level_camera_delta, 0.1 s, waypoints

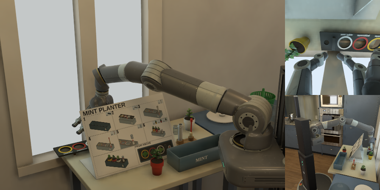R -214 956 2008, -9 98 19, -89 0 -45, 28, tips 0 -27 176, 30 123 159, 0 25 178, -30 123 159. Base. Camera 1060, 0 37 93, 100 1 0

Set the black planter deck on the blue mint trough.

R501522494500500500501t500500500i500502498m500500500r500503498 B501500500
